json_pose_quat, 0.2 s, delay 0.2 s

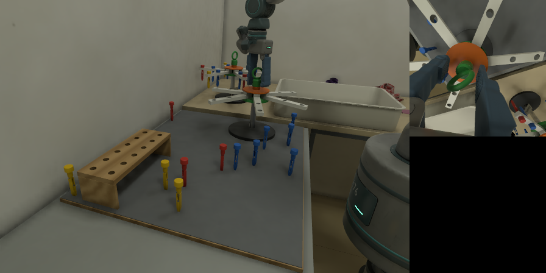R 480 -326 203, 0 1 -100, 69 -73 0, 56. Base. Camera 485 648 409, 15 -90 -41, -98 -18 3
{"arm": {"position": [0.480, -0.326, 0.203], "rotation": [0.004, -0.929, -0.369, -0.003], "gripper": 0.056}, "base": [0.000, 0.000, 0.000]}

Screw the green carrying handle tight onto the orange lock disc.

{"arm": {"position": [0.489, -0.304, 0.203], "rotation": [0.008, -0.665, -0.747, -0.003]}}
